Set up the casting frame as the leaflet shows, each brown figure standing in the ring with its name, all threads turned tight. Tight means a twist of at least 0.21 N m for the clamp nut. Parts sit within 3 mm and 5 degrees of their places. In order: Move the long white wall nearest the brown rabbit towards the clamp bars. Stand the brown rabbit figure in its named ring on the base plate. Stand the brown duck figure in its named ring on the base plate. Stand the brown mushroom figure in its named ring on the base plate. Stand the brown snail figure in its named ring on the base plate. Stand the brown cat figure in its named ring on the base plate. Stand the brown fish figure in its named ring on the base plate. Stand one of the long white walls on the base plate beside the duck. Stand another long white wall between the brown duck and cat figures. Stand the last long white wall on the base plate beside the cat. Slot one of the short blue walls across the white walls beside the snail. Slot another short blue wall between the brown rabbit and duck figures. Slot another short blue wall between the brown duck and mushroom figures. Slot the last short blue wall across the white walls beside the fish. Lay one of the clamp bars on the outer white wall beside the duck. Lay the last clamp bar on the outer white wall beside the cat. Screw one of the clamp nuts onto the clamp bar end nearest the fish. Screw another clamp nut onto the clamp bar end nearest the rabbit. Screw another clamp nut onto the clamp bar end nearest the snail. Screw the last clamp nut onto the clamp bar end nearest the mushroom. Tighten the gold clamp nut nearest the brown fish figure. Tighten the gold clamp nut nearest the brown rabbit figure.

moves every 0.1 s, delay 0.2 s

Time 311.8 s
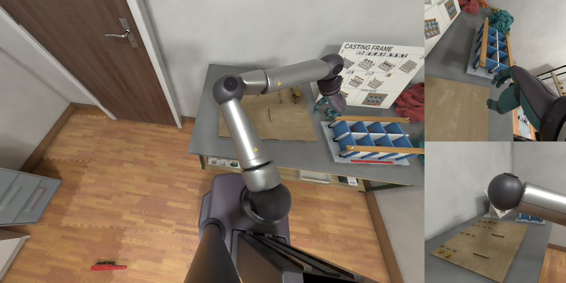C563 R621630351501600500593500463037t515521624i524573625m506573625r490541566l478539560e509582334

R427499557500462500500e462485465
R427500556500462501500e469484467
R427500556500463501500e476483470
R427499556501463501500e483483474
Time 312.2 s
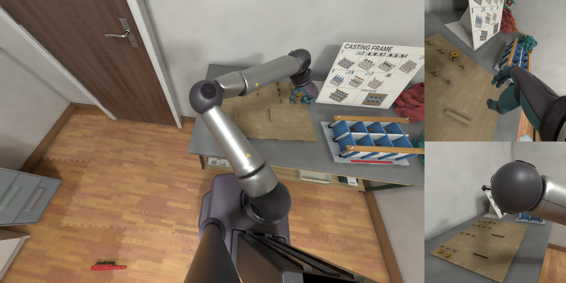C563 R598629370501600500600499503037t515521624i524573625m506573625r490541566l478539560e493577323

R427499556501463500500e489483478
R428499556501462500500e495484483
R427499556500462500500e500485488
R428500556500462501500e505486494
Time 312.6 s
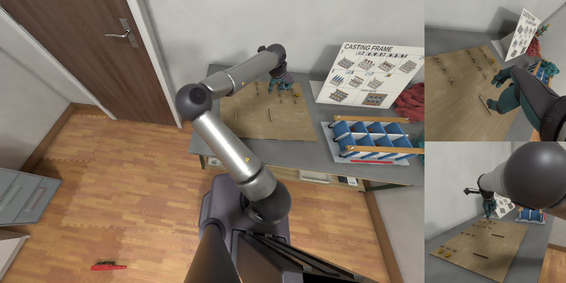C563 R576630388500600500590500543037t515521624i524573625m506573625r490541566l478539560e486572314

R427504557501462501500e509490501
R428510556501463501500
R428523556501463501500
R431536554501464500500
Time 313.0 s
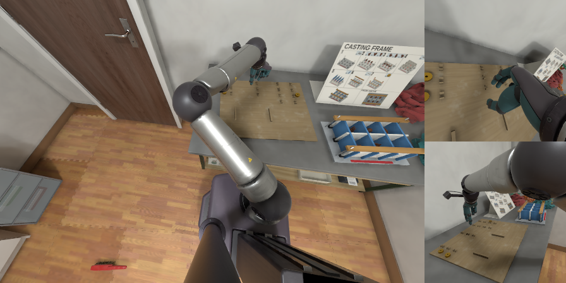C563 R553630407501600499566500576037t515521624i524573625m506573625r490541566l478539560e487568312

R439547548501468501500e515519527
R450550539501474501500
R466541527501482501500
R480529516501489501500
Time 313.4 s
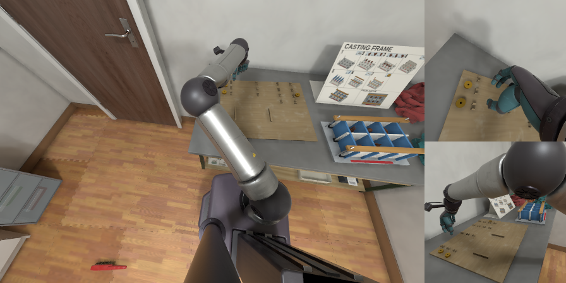C563 R531640424501600499531500595037t515521624i524573625m506573625r490541566l478539560e492570317

R491516507
hold
hold
hold
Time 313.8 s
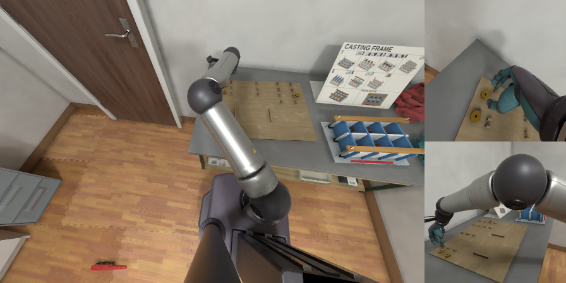C564 R522651432500600500515500599037t515521624i524573625m506573625r490541566l478539560e494576322

hold
hold
hold
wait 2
R503499499500499500500
